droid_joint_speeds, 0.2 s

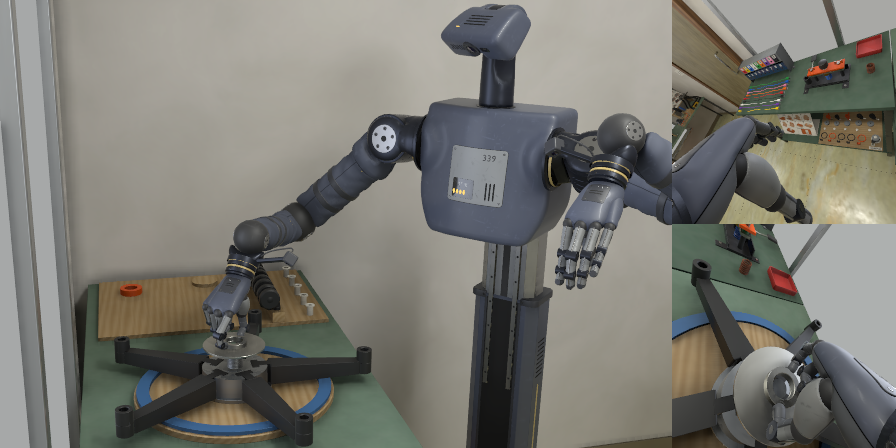R joints 7 47 -12 109 41 -65 13, 509 -326 106, 0 0 -100, 98 18 0, 28, tips 16 19 108, 16 77 108, 6 45 63, -10 43 56, -22 41 51. L joints 43 71 -13 130 71 -97 42, 440 330 384, 0 0 -100, -100 0 0, 96, tips 15 12 123, 21 -106 124, 4 -106 125, -13 -107 122, -28 -104 102. Torso joints 776. Base. Camera 1683 735 796, -79 -55 -27, -57 82 2

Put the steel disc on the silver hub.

[-0.08, -0.04, -0.01, -0.10, 0.00, 0.15, -0.05, 0.87, 0.000, 0.000, 0.000, 0.000, 0.000, 0.000, 0.000, 0.000, 0.000, 0.000, 0.000, 0.000, 0.000, 0.000, 0.000, 0.00, 0.00, 0.00, 0.00, 0.00, 0.00, 0.00, 0.00, 0.000, 0.000, 0.000, 0.000, 0.000, 0.000, 0.000, 0.000, 0.000, 0.000, 0.000, 0.000, 0.000, 0.000, 0.000, 0.000, 0.000, 0.000, 0.00]
